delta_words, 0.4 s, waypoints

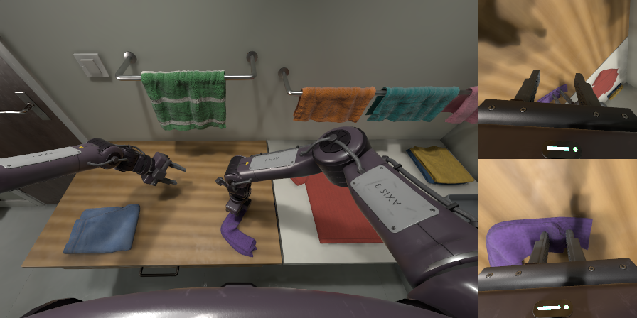R 1 757 324, 0 100 1, 51 -1 86, 26. L -238 647 419, 58 79 21, 58 -58 58, 55. Base. Head 0 52. Camera 1553, 0 79 61, 100 0 0

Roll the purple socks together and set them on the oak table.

R right 4 down 3 away 6 tipaway 0 open 12 L right 0 B500500500 E500500
